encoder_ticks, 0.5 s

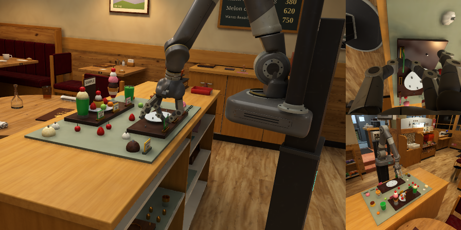R joints -19 15 8 139 -36 27 32, 412 130 86, 15 -10 -98, 96 25 12, 0, tips 0 -13 175, 30 95 176, 0 10 177, -30 95 176. Torso joints 785. Base. Camera -181 1108 444, 48 -83 -29, -85 -52 7
1831,2223,2143,3626,1640,2359,2417,0,0,-13,175,30,95,176,0,10,177,-30,95,176,785,0,0,2048

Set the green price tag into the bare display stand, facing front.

1860,2233,2158,3630,1673,2325,2395,0,0,-5,172,30,95,177,0,-2,171,-30,95,176,785,0,0,2048
